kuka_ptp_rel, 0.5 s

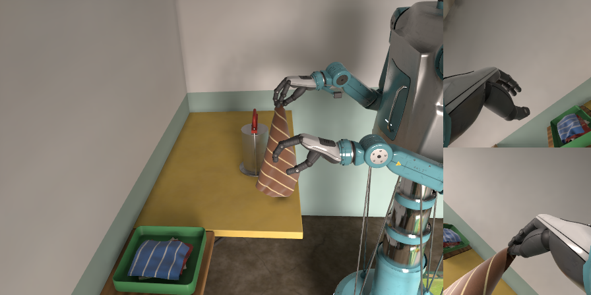R joints 1 10 -24 135 -8 -51 15, 451 -91 376, 65 19 -73, 70 21 68, 0, tips 14 39 126, 23 48 125, 4 49 126. L joints -19 2 3 136 -3 -27 6, 435 260 356, 79 6 -62, -61 -4 -79, 40, tips 15 -19 124, 21 -74 125, 4 -75 125. Torso joints 472. Base. Camera 439 1079 865, 16 -86 -48, -99 -14 -8

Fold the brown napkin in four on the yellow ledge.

R: PTP_REL {A1 13.23, A2 1.32, A3 -5.73, A4 -3.06, A5 -0.41, A6 -9.80, A7 6.91}
L: PTP_REL {A1 -0.07, A2 -0.03, A3 -0.01, A4 -0.06, A5 -0.02, A6 0.13, A7 0.00}
